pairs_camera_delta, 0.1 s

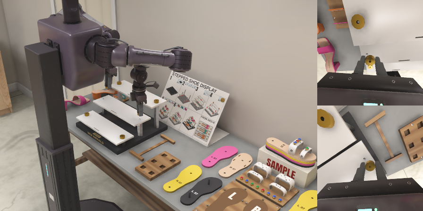R -96 34 1883, 0 88 48, 30 45 -84, 27. L -289 -115 2094, -12 91 41, 55 40 -74, 27. Base. Camera 1106, 1 -88 -48

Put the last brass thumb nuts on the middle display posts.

R: position x=-10 y=+15 z=+13 rotation rx=+0.0 ry=-3.5 rz=-1.9 grip=-27 | L: position x=-39 y=+29 z=+3 rotation rx=-0.1 ry=-0.1 rz=+0.1 grip=-27 | base forward=+0 left=+0 turn_left=+0.0
